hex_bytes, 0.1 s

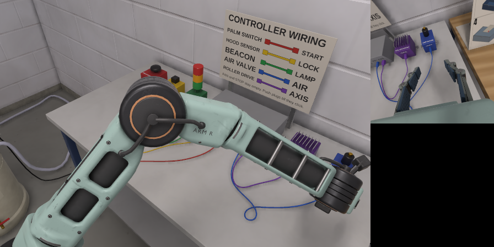R 393 606 435, 45 74 51, 75 0 -66, 76. Base. Camera 755, 0 65 76, 100 0 0

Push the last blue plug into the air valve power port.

done
